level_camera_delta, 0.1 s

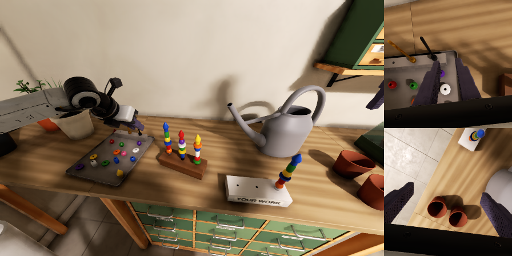R 418 116 192, 0 100 0, -24 0 97, 128. L -238 317 460, 11 80 60, 98 0 -19, 28. Base. Head 6 35. Camera 444, 0 57 82, 100 0 0

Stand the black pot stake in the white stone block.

R500500500 L477536512501491500500 B500500500
